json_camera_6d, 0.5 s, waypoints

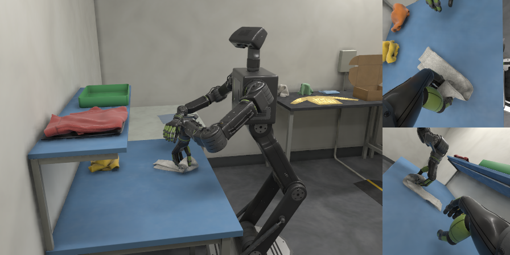R -107 74 1950, -17 97 -15, -31 -20 -93, 42, tips 15 18 125, 21 75 125, 4 76 125, -13 76 122, -28 78 110. L -22 189 1704, 33 94 5, 70 -21 -68, 14, tips 15 -33 124, 21 -62 125, 4 -63 125, -13 -60 122, -28 -62 109. Base. Camera 1574, -1 -95 -31
{"right": {"position": [-0.107, 0.074, 1.950], "rotation": [0.937, 0.108, -0.332, -0.307, -0.199, -0.931], "gripper": 0.042, "thumb": [0.015, 0.018, 0.125], "index": [0.021, 0.075, 0.125], "middle": [0.004, 0.076, 0.125], "ring": [-0.013, 0.076, 0.122], "little": [-0.028, 0.078, 0.110]}, "left": {"position": [-0.022, 0.189, 1.704], "rotation": [0.631, -0.254, 0.733, 0.703, -0.212, -0.679], "gripper": 0.014, "thumb": [0.015, -0.033, 0.124], "index": [0.021, -0.062, 0.125], "middle": [0.004, -0.063, 0.125], "ring": [-0.013, -0.060, 0.122], "little": [-0.028, -0.062, 0.109]}, "base": [0.000, 0.000, 0.000]}

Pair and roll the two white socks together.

{"right": {"position": [-0.106, 0.074, 1.949], "rotation": [0.937, 0.108, -0.332, -0.306, -0.200, -0.931], "gripper": 0.042, "thumb": [0.015, 0.018, 0.125], "index": [0.021, 0.075, 0.125], "middle": [0.004, 0.075, 0.125], "ring": [-0.013, 0.076, 0.122], "little": [-0.028, 0.078, 0.110]}, "left": {"position": [-0.023, 0.187, 1.705], "rotation": [0.632, -0.253, 0.733, 0.695, -0.233, -0.680], "gripper": 0.025, "thumb": [0.015, -0.027, 0.125], "index": [0.021, -0.067, 0.125], "middle": [0.004, -0.067, 0.126], "ring": [-0.013, -0.067, 0.122], "little": [-0.028, -0.070, 0.109]}, "base": [0.000, 0.000, 0.000]}
